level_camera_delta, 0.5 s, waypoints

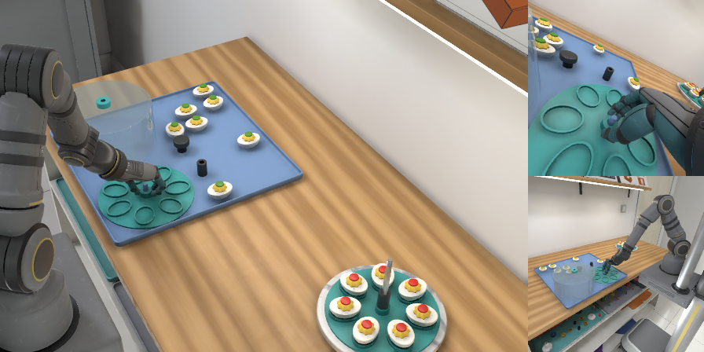R -246 996 1151, -2 96 29, 100 0 8, 21, tips 12 21 105, 20 55 106, 6 54 106. Base. Camera 1021, 0 64 77, 100 0 0

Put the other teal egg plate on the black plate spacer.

R499492500500500500482t502523492i498490497m499490495 B500500500
